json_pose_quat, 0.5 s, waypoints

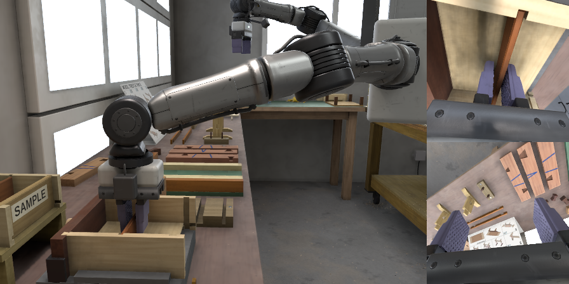R 561 -158 391, 0 0 -100, 0 100 0, 94. L 428 771 75, 0 0 -100, -94 -34 0, 15. Base. Camera 84 1242 330, 38 -90 -20, -92 -39 0
{"right": {"position": [0.561, -0.158, 0.391], "rotation": [0.000, 0.000, 1.000, 0.000], "gripper": 0.094}, "left": {"position": [0.428, 0.771, 0.075], "rotation": [0.001, 0.819, -0.574, -0.002], "gripper": 0.015}, "base": [0.000, 0.000, 0.000]}

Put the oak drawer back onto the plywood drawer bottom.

{"left": {"position": [0.442, 0.737, 0.113], "gripper": 0.024}}
